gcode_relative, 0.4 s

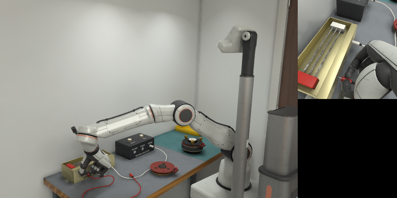R 467 594 883, 38 29 -88, 16 -96 -24, 0, tips 25 52 155, 26 77 158, 10 64 88, -14 62 79, -31 60 72. Camera -605 1065 1489, 77 -60 -20, -62 -79 1

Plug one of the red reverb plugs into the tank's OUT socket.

G91 G1 X2.8 Y0.8 Z0.3 A0.1 B1.0 C-0.5 S0.5
M100 (thumb) 0.4 1.8 -0.3
